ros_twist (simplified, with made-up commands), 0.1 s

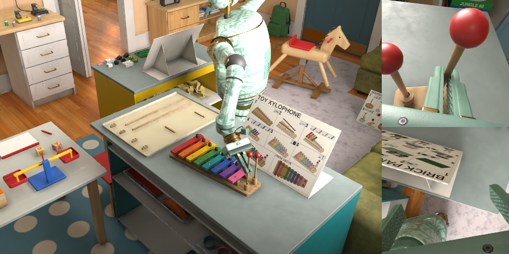R 327 -362 327, 41 -3 -91, -4 -100 1, 110. L -162 895 115, -59 57 -57, 69 72 0, 6. Base. Camera -295 2140 1127, 24 -80 -55, -96 -28 0

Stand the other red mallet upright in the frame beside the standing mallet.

right_twist: {linear: {x: 0.000, y: 0.000, z: 0.000}, angular: {x: 0.00, y: 0.00, z: 0.00}}
right_gripper: {position: 0.110}
left_twist: {linear: {x: -0.002, y: 0.001, z: -0.016}, angular: {x: 0.00, y: 0.00, z: 0.00}}
left_gripper: {position: 0.000}
cmd_vel: {linear: {x: 0.000, y: 0.000}, angular: {z: 0.00}}
